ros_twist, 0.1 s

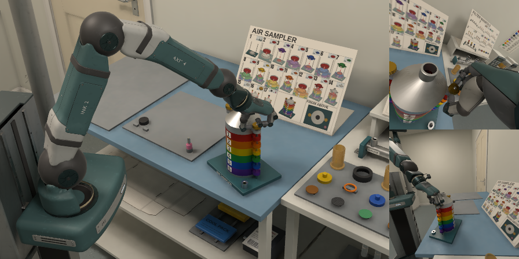R 476 378 201, -8 15 -99, 89 45 0, 18, tips 16 24 106, 17 70 108, 6 44 74. Base. Camera 658 -908 1085, -23 80 -56, 97 24 -6

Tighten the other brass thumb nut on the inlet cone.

twist: {linear: {x: 0.000, y: -0.005, z: -0.001}, angular: {x: -0.29, y: -0.21, z: 0.52}}
gripper: {position: 0.018}
thumb: {thumb_x: 0.000, thumb_y: 0.000, thumb_z: 0.000}
index: {index_x: 0.000, index_y: 0.000, index_z: 0.000}
middle: {middle_x: 0.000, middle_y: 0.000, middle_z: 0.000}
cmd_vel: {linear: {x: 0.000, y: 0.000}, angular: {z: 0.00}}
